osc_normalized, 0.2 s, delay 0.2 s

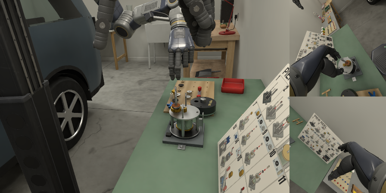R 369 -393 1248, 0 0 -100, 100 0 0, 96, tips 15 -12 123, 21 106 124, 4 106 125, -13 107 122, -28 104 102. L 417 7 1065, 0 -1 -100, 8 100 -1, 36, tips 15 -21 125, 24 -72 126, 7 -72 126, -10 -41 66, -22 -39 59. Base. Camera 389 -649 1288, -11 90 -42, 99 8 -8

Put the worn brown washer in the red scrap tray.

[0.000, 0.000, 0.000, 0.000, 0.000, 0.000, -1.00, 0.000, 0.000, 0.000, 0.000, 0.000, 0.000, 0.000, 0.000, 0.000, 0.000, 0.000, 0.000, 0.000, 0.000, 0.000, -0.007, -0.010, -0.125, 0.006, -0.006, -0.012, 0.24, 0.000, 0.000, 0.000, 0.000, 0.000, 0.000, 0.000, 0.000, 0.000, 0.000, 0.000, 0.000, 0.000, 0.000, 0.000, 0.000, 0.000, 0.000]
